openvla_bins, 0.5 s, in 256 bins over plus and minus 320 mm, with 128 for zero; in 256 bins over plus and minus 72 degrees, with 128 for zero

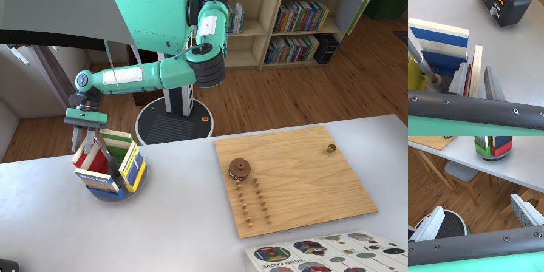R -640 -320 872, 67 73 12, -62 64 -45, 110. L -387 41 702, -16 99 0, -98 -16 9, 29. Base. Camera 790, 3 -59 -80

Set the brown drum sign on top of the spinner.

128 128 128 128 128 128 255 130 114 123 128 128 128 66 128 128 128
